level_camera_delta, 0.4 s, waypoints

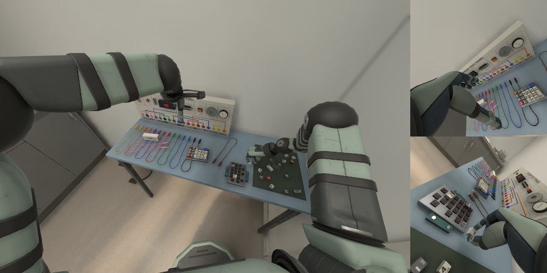R 241 620 395, 0 100 1, -88 -1 47, 5, tips 13 27 105, 13 52 106, 6 37 57, -9 35 51. L -93 324 429, 0 100 0, 13 0 -99, 81, tips 13 10 103, 18 -89 104, 3 -89 105, -11 -90 102. Base. Camera 685, 0 73 68, 100 0 0

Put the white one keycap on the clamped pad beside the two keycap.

R454501473500413500495t500504499i501496499m500500500r500500500 L500500500500500500500
